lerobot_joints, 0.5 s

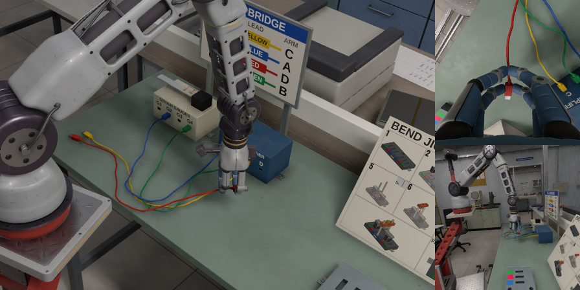R joints 32 53 113 0 14 -63, 535 -258 120, 0 0 -100, 86 51 0, 0, tips 18 -4 147, 18 6 147, -18 14 146, -18 -10 145. Torso joints 621. Base. Camera -463 -612 1141, 71 28 -64, 42 -91 6
{"j1.pos": 31.6, "j2.pos": 52.7, "j3.pos": 113.2, "j4.pos": 0.2, "j5.pos": 14.1, "j6.pos": -62.8, "grip.pos": 0, "thumb_x.pos": 18.3, "thumb_y.pos": -3.9, "thumb_z.pos": 146.7, "index_x.pos": 18.4, "index_y.pos": 6.2, "index_z.pos": 146.8, "middle_x.pos": -18.4, "middle_y.pos": 13.8, "middle_z.pos": 146.2, "ring_x.pos": -18.4, "ring_y.pos": -10.2, "ring_z.pos": 144.6, "t1.pos": 620.5, "forward.pos": 0.0, "left.pos": 0.0, "turn_left.pos": 0.0}

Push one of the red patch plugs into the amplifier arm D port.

{"j1.pos": 28.1, "j2.pos": 55.7, "j3.pos": 103.8, "j4.pos": 0.0, "j5.pos": 20.1, "j6.pos": -82.0, "grip.pos": 0, "thumb_x.pos": 18.3, "thumb_y.pos": 28.0, "thumb_z.pos": 125.0, "index_x.pos": 18.4, "index_y.pos": -36.1, "index_z.pos": 114.3, "middle_x.pos": -18.4, "middle_y.pos": -27.6, "middle_z.pos": 117.9, "ring_x.pos": -18.4, "ring_y.pos": 27.3, "ring_z.pos": 118.6, "t1.pos": 620.6, "forward.pos": 0.0, "left.pos": 0.0, "turn_left.pos": 0.0}
